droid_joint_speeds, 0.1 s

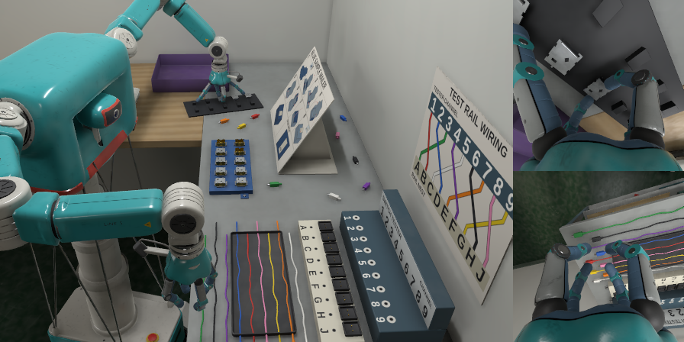R joints 73 71 -65 74 94 -92 -28, 523 -451 167, -1 0 -100, 68 73 0, 33, tips 0 -23 123, 22 0 123, 0 23 123, -23 0 123. L joints 36 110 -80 100 -72 45 -64, 254 636 14, 1 0 -100, 55 -84 0, 26, tips 0 20 111, 96 0 109, 0 -19 112, -94 0 111. Torso joints 497. Base. Camera 761 -992 870, -17 80 -58, 97 22 2

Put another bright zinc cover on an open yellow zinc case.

[0.00, 0.00, 0.00, 0.00, 0.00, 0.00, 0.01, 0.74, 0.000, 0.000, 0.000, 0.000, 0.000, 0.000, 0.000, 0.000, 0.000, 0.000, 0.000, 0.000, 0.00, 0.00, 0.00, -0.01, 0.01, 0.00, -0.01, 0.92, 0.000, 0.036, 0.002, 0.000, 0.000, 0.000, 0.000, -0.010, -0.008, 0.000, 0.000, 0.000, 0.000, 0.000, 0.000, 0.00]
